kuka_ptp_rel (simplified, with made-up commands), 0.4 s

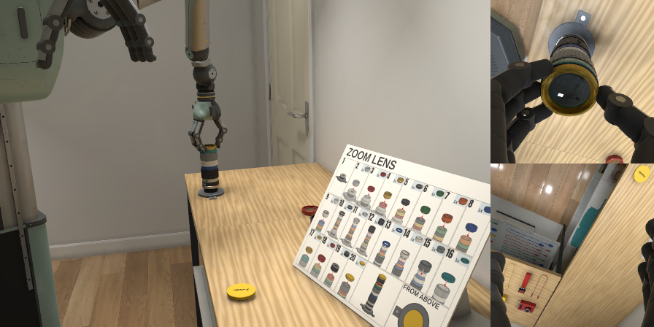R joints 135 -2 -116 81 -71 48 81, 515 45 1348, 0 0 -100, 0 100 0, 126, tips 0 -75 145, 23 74 147, 0 74 147, -23 74 147. L joints 10 113 -133 94 31 19 -18, -128 682 1020, 0 -1 -100, 21 98 -1, 48, tips 0 31 144, 23 -26 146, 0 -35 147, -23 -25 146. Torso joints 921. Base. Camera 1231 -270 1363, -75 61 -24, 64 77 -5

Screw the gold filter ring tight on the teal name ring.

L: PTP_REL {A1 -6.17, A2 -1.96, A3 2.16, A4 0.00, A5 4.55, A6 -1.51, A7 -23.30}
L: GRIP(33.3)
